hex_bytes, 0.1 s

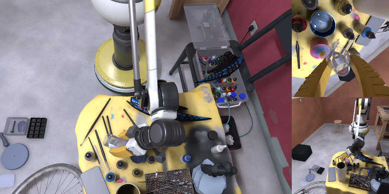R -31 753 127, -52 86 3, -45 -24 -86, 44. Camera 1572, 8 92 38, 100 -9 0

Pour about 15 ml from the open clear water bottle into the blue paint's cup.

8577B27578428BF86AA81
